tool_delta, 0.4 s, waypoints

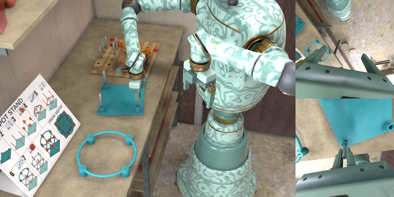R -85 1134 1305, 0 100 0, 17 0 99, 12. L 142 849 978, 0 100 0, 57 0 -82, 110. Base. Camera 1228, -2 66 75, 100 4 0

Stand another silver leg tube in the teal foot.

R500500499500500500527 L500500500 B500500500
